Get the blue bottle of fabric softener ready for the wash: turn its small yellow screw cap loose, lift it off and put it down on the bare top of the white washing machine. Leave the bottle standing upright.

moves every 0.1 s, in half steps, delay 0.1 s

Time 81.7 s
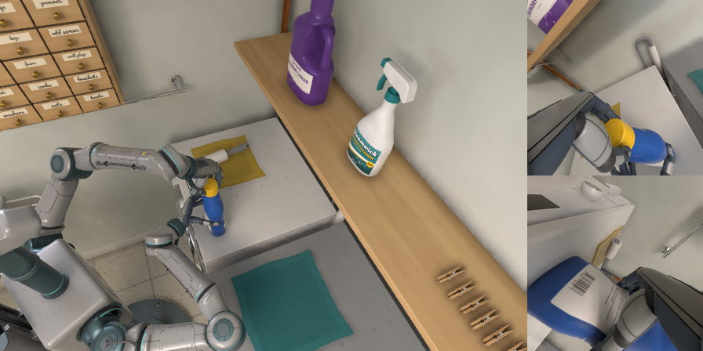C553 R466738391594516530469501595093t516483620i522593622m504593624r488597620l468623577e486722289 L469701389500600499439499421041t516484622i522429623m504428624r487437620l472436608e371678387

L499494502500436500500t502479495i498515497m501510497r500503499
L499494502500442500500t501489498i499510498m501507498r500500499
L498494499500454500500t500494499i499507499m500506499r500499500
L500498500502472501500t499493499m500505499
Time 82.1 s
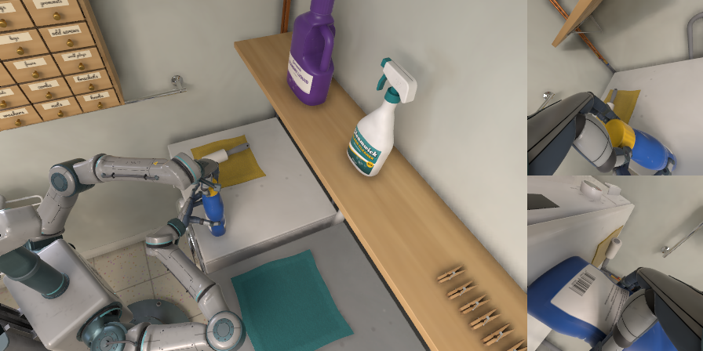C553 R466738391594516530470501595093t516483620i522593622m504593624r488597620l468623577e486722289 L468700390500600499476499403042t517486623i521429623m504428624r487438619l472436608e378677376

Lt500488498i500507499m500506499r500501500
Lt500480496i500511498m501507498r501502499
L497500500500500500500t501471493i500516497m501510497r501503499
L498500499t502467490i499518496m501511496r500503499
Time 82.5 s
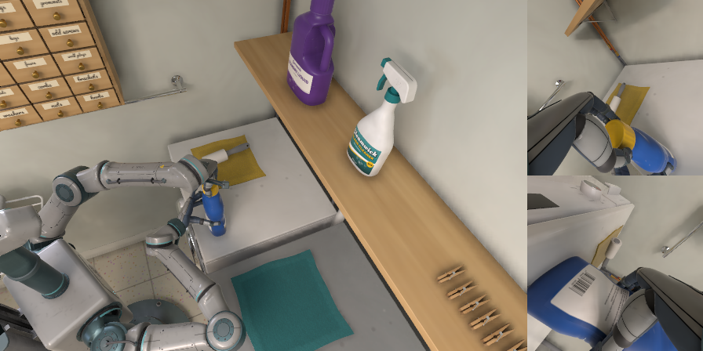C553 R466738391594516530470501595093t516483620i522593622m504593624r488597620l468623577e486722289 L468700390500600500488500401043t516486623i521429623m504428624r487438619l472436608e381678371

hold
Lt502469491e504506514
Le507514525
Lt501472493i499516497m500511497e509516524
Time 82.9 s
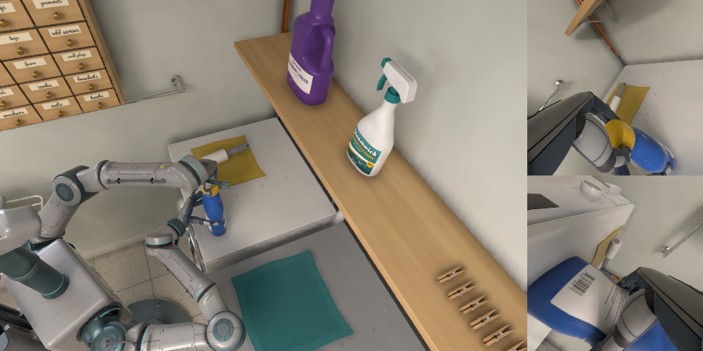C553 R466738391594516530470501595093t516483620i522593622m504593624r488597620l468623577e486722289 L468700389500600500488500401042t516485622i521429623m504428624r487438619l472436608e381678372

Lt501474493i499515497m500510497r501502500e510518519
L500498500t500477494i500514497
L500492500t500479496i500513498m501509498
L498480499500504500500t500480496i500512498r500501499e505504497
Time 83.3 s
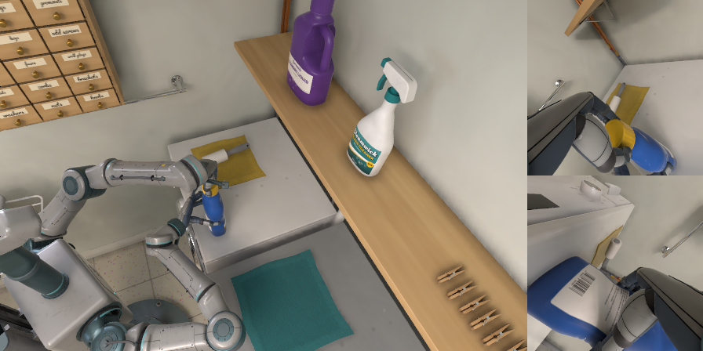C553 R466738391594516530470501595093t516483620i522593622m504593624r488597620l468623577e486722289 L468700390500600500488500401042t516485622i521429623m504428624r488438620l472436608e383681376

L498466499500512500500t500481496m500508498e505502497
L500454500500516500500t500481496i499510498e504498490
L500446500500518500500t500482496e507498480
L500448497500518500500t500481496i499511498e510500480
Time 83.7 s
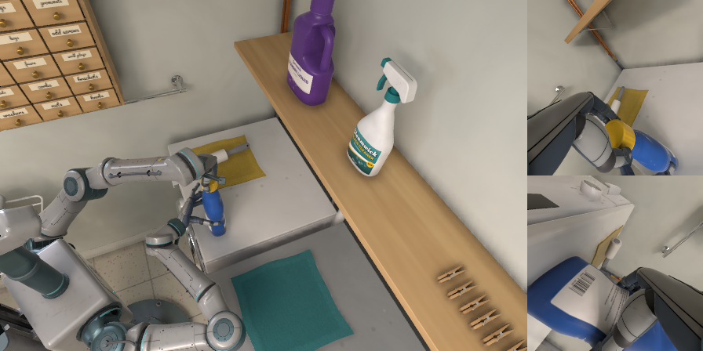C553 R466738391594516530470501595093t516483620i522593622m504593624r488597620l468623577e486722289 L468691390500600500480500402042t516486623i521429623m504428624r487438619l472436608e385682373

L498456499500518500500t500477495i499514498m501509497e509504484
L500470500500516500500t501474493i499515497m501510496e506504490
Lm501510497
Lt501475494
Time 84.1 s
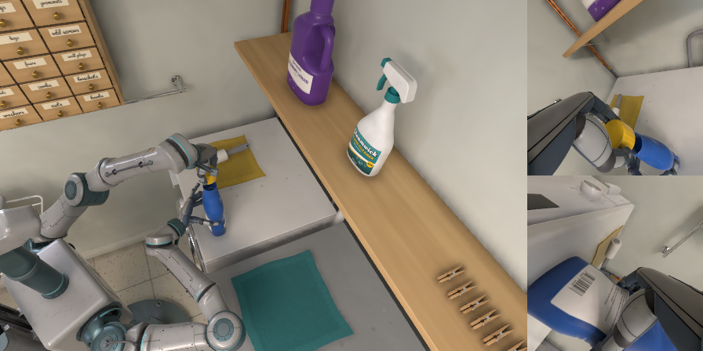C553 R466738391594516530470501595093t516483620i522593622m504593624r488597620l468623577e486722289 L468684390500600500468499405042t516486622i521429623m504428624r487438619l472436608e386682371

Lt501474494
Rt498532503i498482501 Lt501473493i499515497m500511497
hold
R500498500
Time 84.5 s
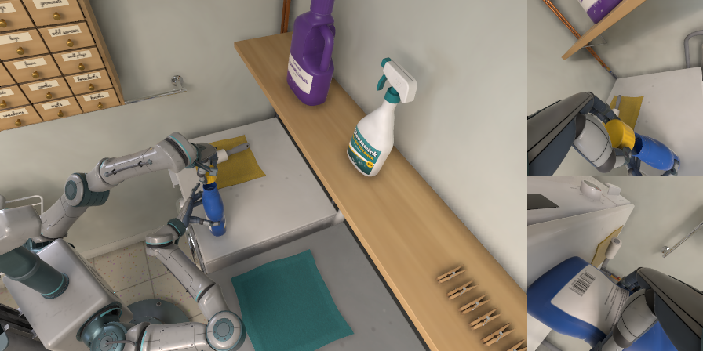C553 R466738391594516530470501595093t516483620i522593622m504593624r488597620l468623577e486722289 L468683390500600500468500405042t516485622i521429623m504428624r487438619l472436608e386682371

R502490501 L499498502
R505482504 L496498505500502500500
R515472510 L496500505500504500500
R525466517 L495500503500504500500
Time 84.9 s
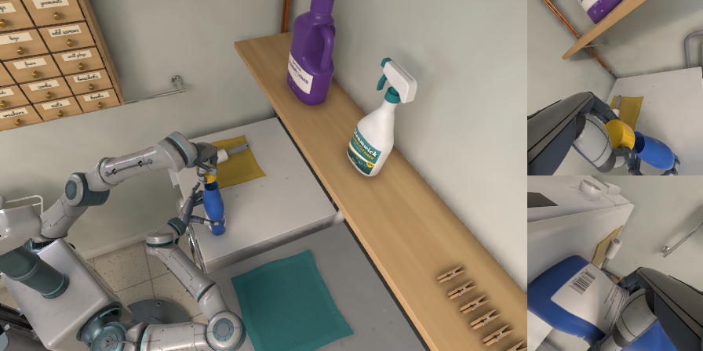C553 R467737392594517530469501595093t520483620i521594622m504593624r488596620l468623577e485721289 L468683390500600500467500406042t516485622i521429623m503428624r487438619l472436608e386682371

R540474527 L495502503
R553484536t491532503i499481502 L496504505500504500500
R564492545e503506500 L498508506
R568496549500498500500 L495510506498504499500
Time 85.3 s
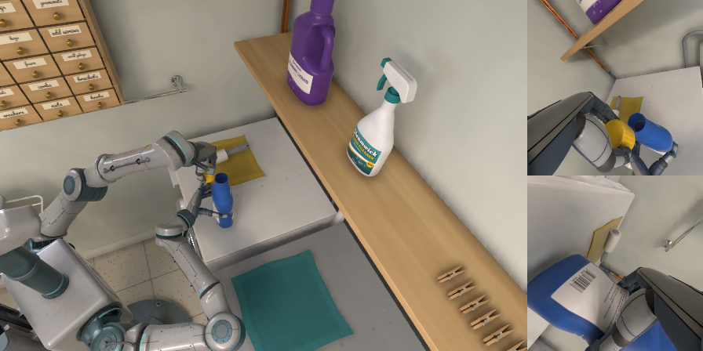C553 R475732398594516530470501595093t521483620i521594622m504593624r488596620l468623577e485719288 L467684391499600500464500407042t516485622i521429623m503428624r487438619l472436608e384681375

R573498551 L496510505500506500500
R573494551t490532503i499481502 L495512503500506500500
R571494552500498497500 L495516503500508500500
R573494553 L495518506500510500500t500474493i500515497r500501500
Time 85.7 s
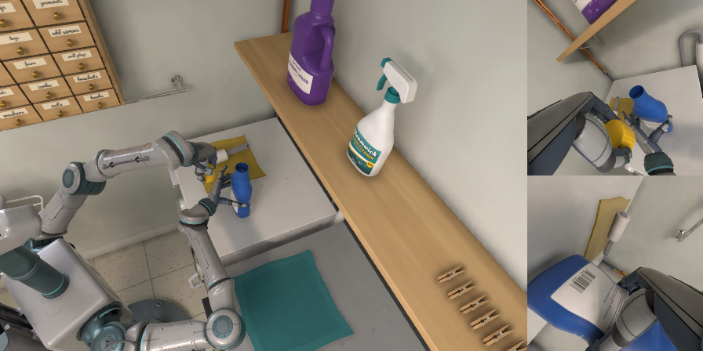C553 R492733409594517530469501595093t521483620i522594622m504593624r488596620l468623577e485720290 L467686392500600500461499408042t516485622i521429623m503428624r487438619l472436608e381681380

R571496552500498500500e496506531 L496522505500510500500
R571496552t489532503m501488499r501494501 L496528502500512500500e487516539
R571496552500496500500 L496534502500514500500
R571494552 L496538505498516499500
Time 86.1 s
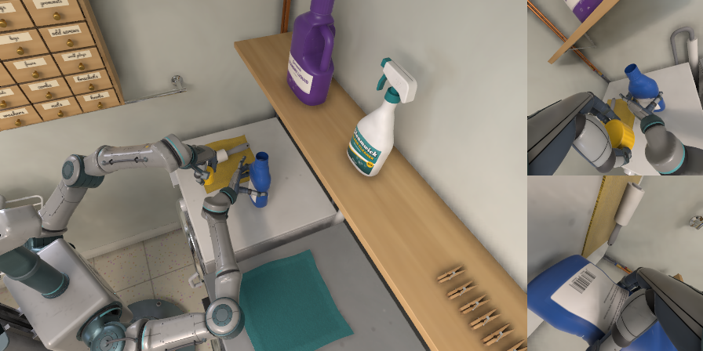C553 R508733421594517531469501595093t520483620i522594622m505593624r488596620l468623577e484720298 L466692393499600500453500412042t515485622i521429623m503428624r487437619l472436608e378683388

R570492551 L496544505500520500500
R571492552 L495552503500522500500e482534551
R571494552 L496560502500526500500e484546555
R569496552500498500500 L496568502500530500500e481550555
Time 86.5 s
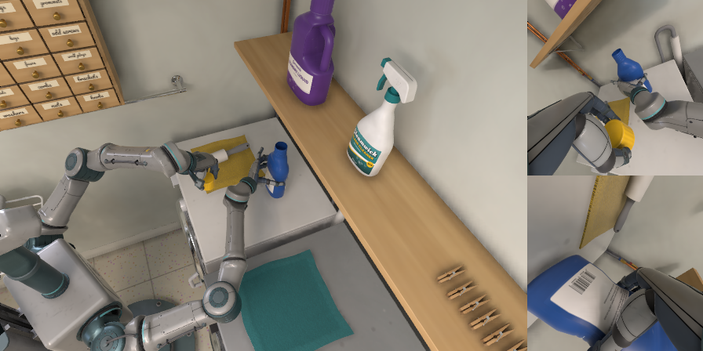C553 R525733433593516532468501595093t519483620i522594622m505593624r488597620l468623577e481720308 L466702394500600500441500419042t515485622i521429623m503428624r487437619l472436608e374689398

R563498547 L496576502500532500500e479558554
R551498539 L496582502498534499500e481566552
R536504529 L497584500498536499500e482572548
R525510520 L497588500500536500500e483572541
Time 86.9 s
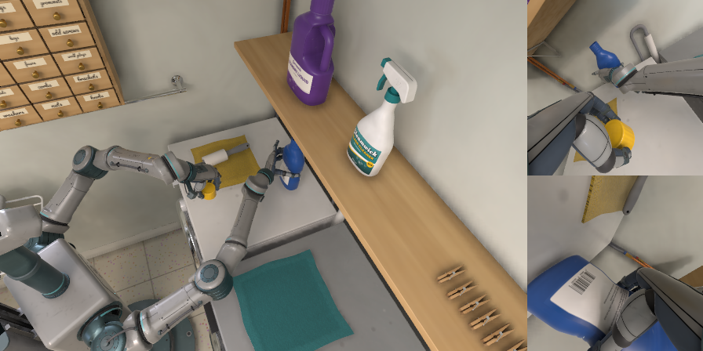C553 R539734443593517532467501594093t518483620i522594622m505593624r488597620l468623578e473720323 L466719395500600500423500436042t515485622i521429623m503428624r487437619l472436608e369702410

R514512512 L497590500500528500500t502475494m501511496e485570532
R506508505 L497594500500520500500e486564525
R502506501498498499500 L498590499500512500500e487552518
R500504500 L497580497e488546514
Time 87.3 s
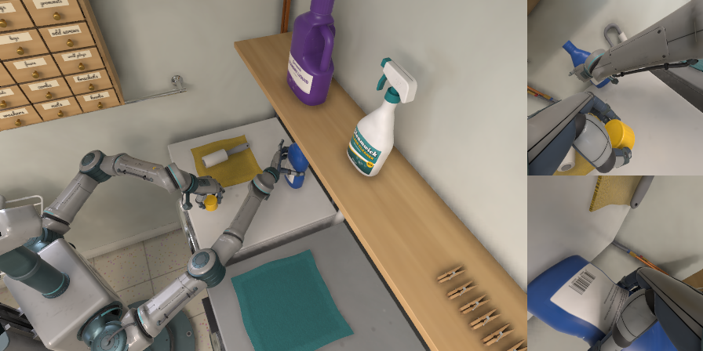C553 R544737446593516533467500594093t518483620i522594622m506593624r489597620l468623577e468723331 L465739395500600500411500455042t515485622i521429623m504428623r487437619l472436608e366717418

L498566499t502473493i499516497e492538509
Rt493532503i499482502m499488500 L500552500e496524505
L498538499e497518503
R497500500500500500500 L497524500
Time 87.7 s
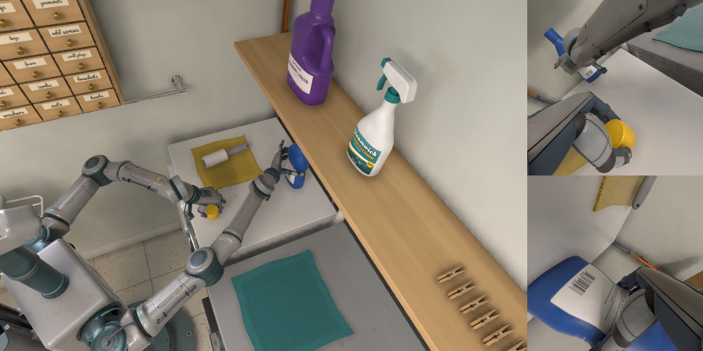C553 R544738446593516533466501594093t517483620i522594622m505593624r488597620l468623577e467723332 L465756395500600500410500456042t515485622i521429623m504428623r487437619l472436608e364726420

L499512502
hold
Lt502475494i499515497
hold
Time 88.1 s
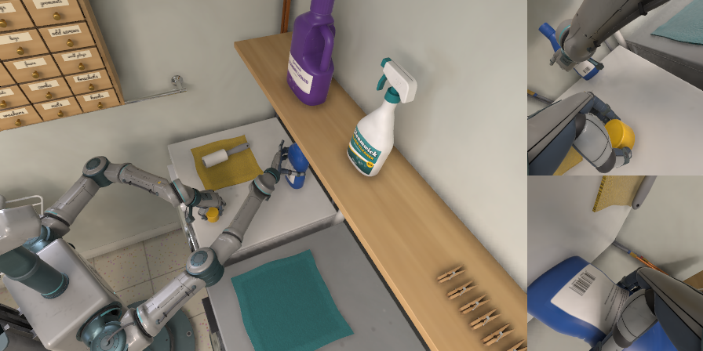C553 R544738446593516534466501594093t516483620i522594622m504593624r488597620l468623578e467723332 L465758395500600500410500456042t515485622i521429623m504428623r487437619l472436608e364727420

Lr500501500
Rt495532503 Lt501475494
L500498500
L499498502
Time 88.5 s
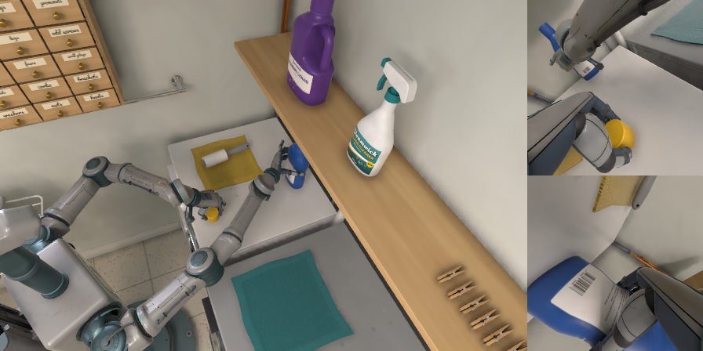C553 R544738446593516534466501594093t516483620i522594622m504593624r488597620l468623577e467723332 L465758395500600500410500456042t516486622i521429623m504428623r487438619l472436608e364727420

hold
hold
hold
L500500500
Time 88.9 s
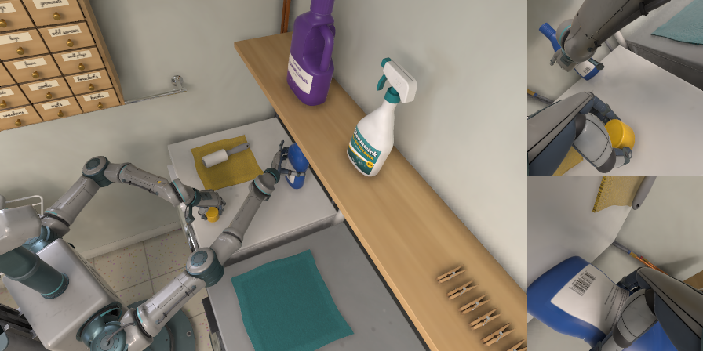C553 R544738446593516534466501594093t516483620i522594622m504593624r488597620l468623577e467723332 L465758395500600500410500456042t516486622i521429623m504428623r487437619l472436608e364727420

L500506500
L500510500
L500512500
L498512499t501474493m501511497
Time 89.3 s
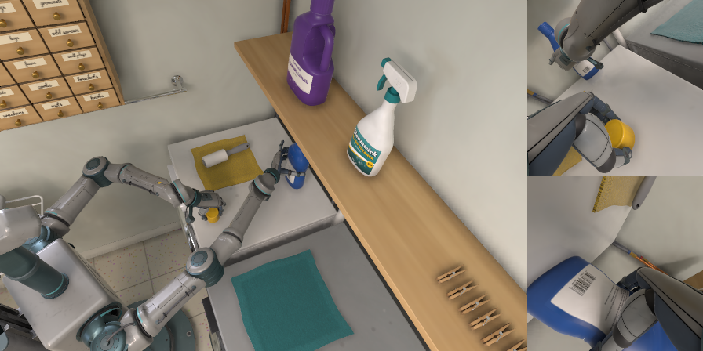C553 R544738446593516534466501594093t516483620i522594622m504593624r488597620l468623577e467723332 L465759395500600500410500456042t516486622i521429623m504428623r487437619l472436608e364727420

L497510500
R500496500 L500500500
Lt501473493i499516497
L500500500r500502500
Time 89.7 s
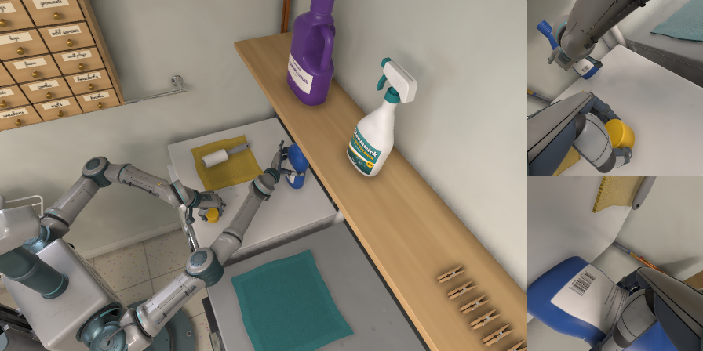C553 R544738446593516534466501594093t516483620i522594622m504593624r488597620l468623577e467723332 L465760395500600500410500456042t516485622i521429623m504428624r487437619l472436608e363727420

R498498499
Rt496532503r500493501 Lr500501500
Lr500499500
R498496499
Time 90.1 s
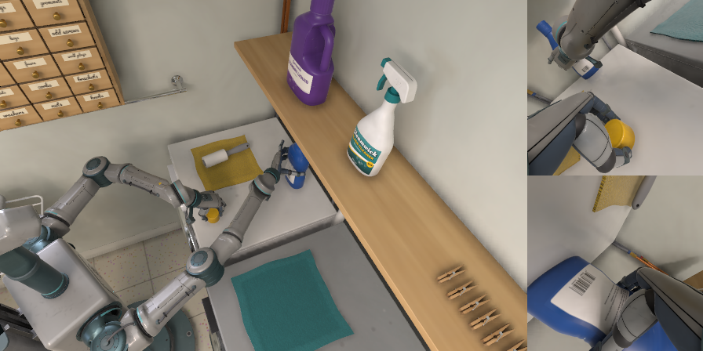C553 R544738446593516534466501594093t516483620i522594622m504593624r488597620l468623577e467723332 L465760395500600500410499456042t516485622i521429623m504428624r487438620l472436608e363727420

hold
Lt501474493r501503499
hold
R500500500t498529504i500485502m500490500r500494501 Lt501479495i499513497m501509497
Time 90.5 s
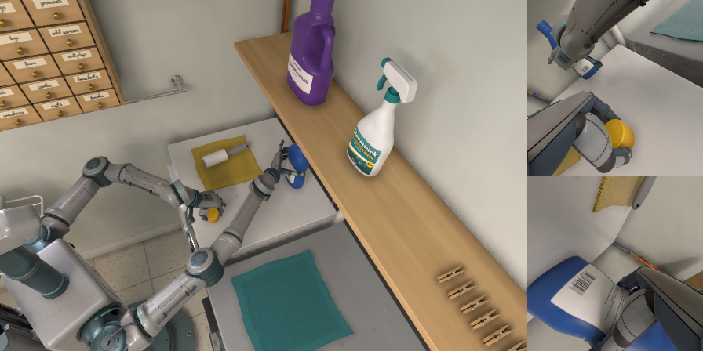C553 R544738446593516534466501594093t517483620i522594622m504593624r488597620l468623577e467723332 L465760395500600500410499456042t515485622i521429623m504428624r487437620l472436608e363727420

Rt497510502i500495501m500496500r500498500 Lt500492499i500505499m500504499r500501500
Rt500499500i500501500m500501500r500501500 Lt500501500i500499500m500499500r499498500l500499500
Rt500497498i500502499m500503500r500503500 Lt500503500i500497500m500497500r499496500l500497500
Rt499496496i500503499m500504500r500502501 Lt500504500i500495500m500495500r500495500l500495500
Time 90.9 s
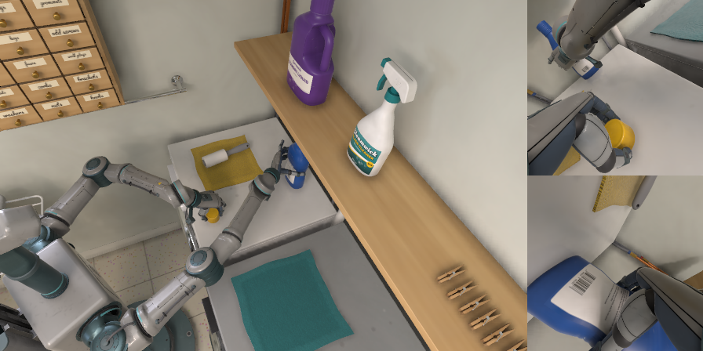C553 R544738446593516534466501594093t517481620i522596621m505596624r488599620l468623578e467723332 L465760395500600500410499456045t516487623i521427623m504427624r487436620l472435608e363727420

Rt499492494i500517492m500515495r500512495l500501500 Lt500513499i500481499m500484499r500479500l500482498
Rt499485489i499529481m500528485r500528483l500501499 Lt500510499m500484499r501479500l498478497
Rt499489490i499522486m500522487r500524485 Lt499504499i500489499m500490499r501485500l500483497
Rt499498495i499511490m500513491r500511492 Lt499498500i500498500r501491499l501491497
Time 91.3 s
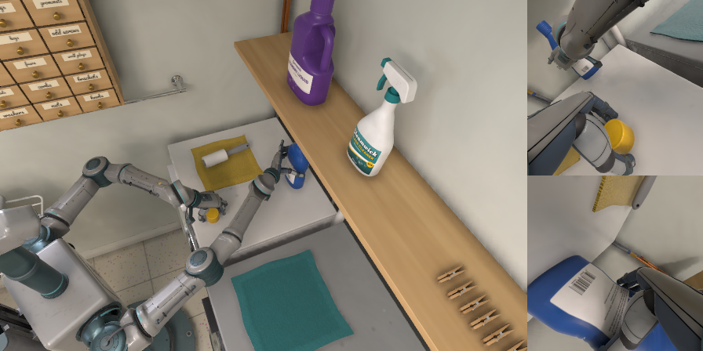C553 R544738446593516533466501594093t516471613i522614614m505612618r488614614l468624577e467723332 L465760395500600500410500456071t516497622i521411623m504413623r487418620l472419606e363727420

Rt499503500i500501498 Li500501500
Rt500503502i500499500 L500498500l500498499
Rt500503502 L500484500500496500500
R499500502 L499466502500490500500
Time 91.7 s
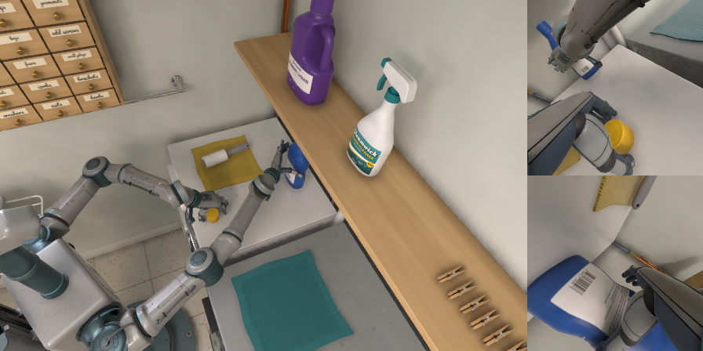C553 R544738446593516533466501594093t515468608i521624605m504625610r488625606l468624577e467723332 L465759395500600500410499456071t515495622i521410622m504410623r488409619l472410604e364726420

L496444502500484500500e509466492
Rt500503502 L493426505500480500500e509456489
Rl501498503 L489412509500478500500e506444487
R497500500l502496506 L485404511500476500500e502434483
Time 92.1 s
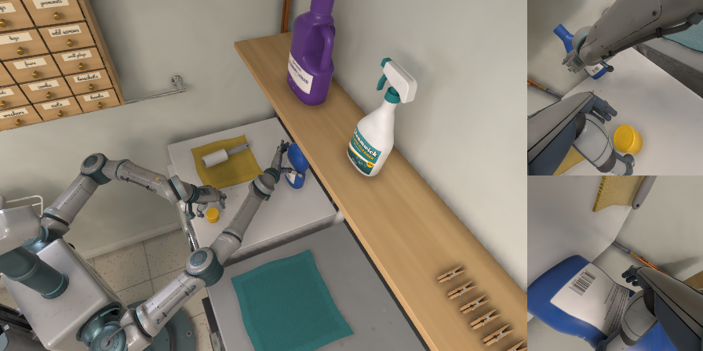C553 R544738446593516533466501594093t515469609i521624605m504625610r488625606l468624577e467723332 L464748396500600500416500446070t515495622i521410622m504410623r488409619l472409604e365720419

R486500495l502496506 L480400514500474500500e499432480
R470496489 L476402519500474500500e494434479
R452484482t499500500 L472404520502474501500e490436478
R433478479t500499499 L470404522502474501500e488438474
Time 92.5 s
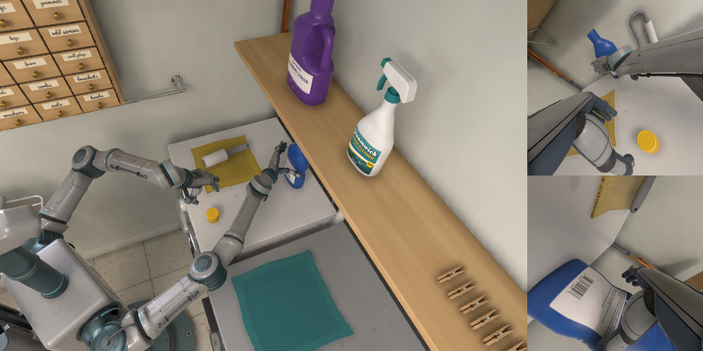C553 R540738445593516533466501594093t515471610i521624605m504625610r488625606l470619583e471723328 L460727399500600499427500431071t515495622i521410622m504410623r488409619l472409604e364706415

R418474476502500501500 L466406523500474500500e487442473
R409476479499498504500 L465410525500474500500e485444471
R406476486496496507500 L464408529500474500500e487444467
R403478495495496512500 L462410528502474501500e489448464
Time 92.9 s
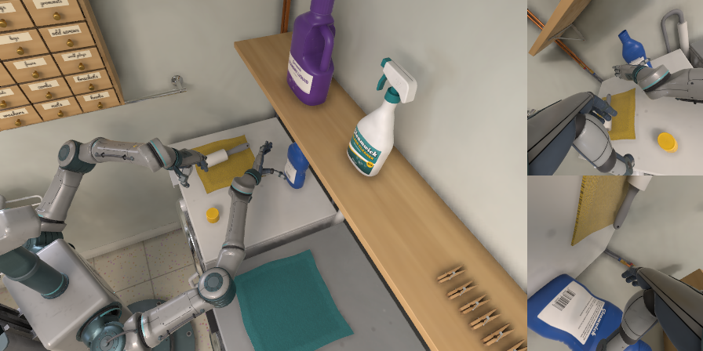C553 R523732440592517534465501594093t515470610i521624605m504625610r488625606l470619583e478720316 L453706405500600500443500418071t515495622i521410622m504410623r488409619l472409604e361692409

R404480503494496516500 L462410528502474501500e493450459
R403478511493494517500 L466410526500474500500e500452455
R403484513491492519500 L469406523500474500500e508454446
R403492516493492517500 L473408519502476501500e514454435
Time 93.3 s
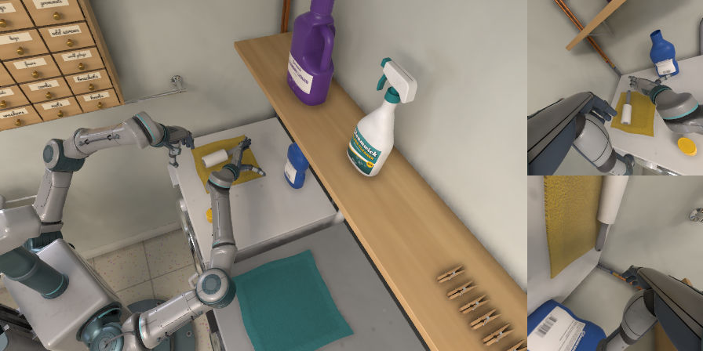C553 R502727441589528537462500592093t515470610i521624605m504625609r488625606l470619583e477714315 L445686411500600500461500408071t515495622i521410622m504410623r488409619l472409604e359681400

R406504519495494514500 L482420514e521464436
R408516523495496512500 L491436508501496498500e525478447
R410526527496496510500 L496464505e516490469
R411532528496498507500
